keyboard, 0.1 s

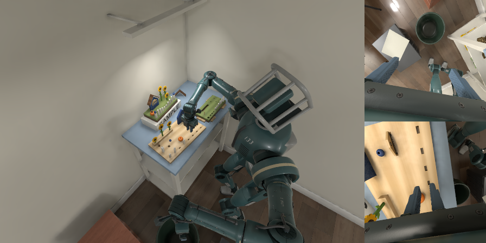R 0 952 763, 0 100 0, 76 0 -65, 20. L -44 821 165, 0 100 0, -7 0 100, 110. Base. Camera 1060, -4 75 66, 100 6 0

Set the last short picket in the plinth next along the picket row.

R> a15 r1 s19
